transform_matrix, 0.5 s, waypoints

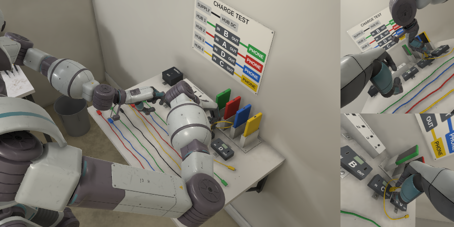R 730 -100 868, 0 -38 -93, 100 -1 1, 10, tips 21 37 153, 23 79 155, 8 55 93. L 609 110 900, 55 -15 -82, -79 22 -57, 13, tips 24 -35 133, 26 -82 135, 8 -54 93. Base. Camera 73 -696 1882, 41 55 -73, 80 -60 0
right matrix: 0.012 1.000 0.002 0.730 0.927 -0.010 -0.376 -0.100 -0.375 0.007 -0.927 0.868; gripper: 0.010; thumb: 0.021 0.037 0.153; index: 0.023 0.079 0.155; middle: 0.008 0.055 0.093
left matrix: -0.270 -0.791 0.549 0.609 -0.963 0.223 -0.152 0.110 -0.002 -0.570 -0.822 0.900; gripper: 0.013; thumb: 0.024 -0.035 0.133; index: 0.026 -0.082 0.135; middle: 0.008 -0.054 0.093
base: 0.000 0.000 0.000

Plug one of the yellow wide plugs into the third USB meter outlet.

right matrix: 0.015 1.000 -0.003 0.731 0.928 -0.015 -0.373 -0.102 -0.373 0.002 -0.928 0.867; gripper: 0.009; thumb: 0.022 0.037 0.153; middle: 0.008 0.054 0.092
left matrix: -0.270 -0.791 0.550 0.609 -0.963 0.223 -0.152 0.110 -0.002 -0.570 -0.821 0.900; thumb: 0.024 -0.034 0.133; index: 0.026 -0.082 0.136
